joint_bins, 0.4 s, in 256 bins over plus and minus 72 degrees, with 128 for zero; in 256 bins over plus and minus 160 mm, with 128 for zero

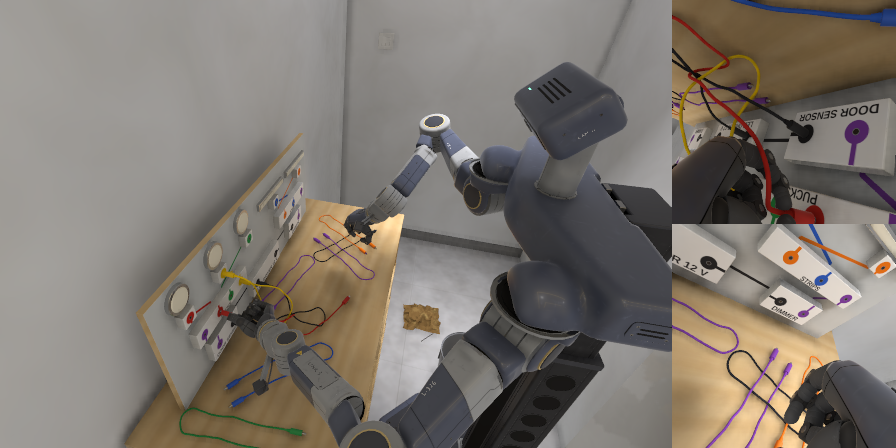R joints 59 95 -110 124 48 -86 103, 407 -281 146, -8 -12 -99, 84 -54 0, 11, tips 17 29 107, 18 66 108, 6 43 75, -10 40 66, -21 39 60. L joints 45 74 -109 82 -15 -2 -39, 661 105 167, 97 -23 9, 10 70 70, 0, tips 18 -35 106, 22 -53 107, 7 -44 67, -10 -41 60, -21 -41 54. Torso joints 636. Base. Camera 302 626 878, 16 -79 -59, -98 -21 2

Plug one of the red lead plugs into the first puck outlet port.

128 128 128 127 128 128 127 29 128 128 128 128 128 128 128 128 128 128 128 128 128 128 128 125 128 129 122 129 132 129 1 128 126 127 128 131 127 128 127 126 128 128 127 128 128 126 128 128 128 128
